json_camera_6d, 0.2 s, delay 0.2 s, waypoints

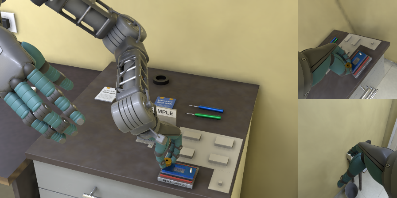R -109 2 573, 69 55 47, 25 43 -87, 96, tips 15 -12 123, 21 106 124, 4 106 125, -13 107 122. L 47 157 1067, 1 85 53, -66 41 -64, 16, tips 15 -30 125, 23 -61 125, 6 -62 125, -10 -43 56. Base. Camera 1547, -1 -85 -53
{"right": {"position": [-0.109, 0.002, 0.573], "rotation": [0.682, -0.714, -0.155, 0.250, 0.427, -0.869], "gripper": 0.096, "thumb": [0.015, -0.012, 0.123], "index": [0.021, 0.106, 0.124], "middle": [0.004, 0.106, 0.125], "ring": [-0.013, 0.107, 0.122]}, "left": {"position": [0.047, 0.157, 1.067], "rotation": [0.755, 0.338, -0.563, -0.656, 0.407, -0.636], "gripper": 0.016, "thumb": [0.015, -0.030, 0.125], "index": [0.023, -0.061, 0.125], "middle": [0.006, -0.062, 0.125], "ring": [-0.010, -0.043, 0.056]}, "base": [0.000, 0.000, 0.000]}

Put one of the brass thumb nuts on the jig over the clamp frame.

{"right": {"position": [-0.110, 0.002, 0.573], "rotation": [0.683, -0.714, -0.155, 0.250, 0.427, -0.869], "gripper": 0.096, "thumb": [0.015, -0.012, 0.123], "index": [0.021, 0.106, 0.124], "middle": [0.004, 0.106, 0.125], "ring": [-0.013, 0.107, 0.122]}, "left": {"position": [0.046, 0.160, 1.068], "rotation": [0.786, 0.322, -0.529, -0.619, 0.418, -0.665], "gripper": 0.001, "thumb": [0.017, -0.045, 0.121], "index": [0.023, -0.056, 0.123], "middle": [0.006, -0.054, 0.122], "ring": [-0.010, -0.042, 0.056]}, "base": [0.000, -0.001, -0.001]}
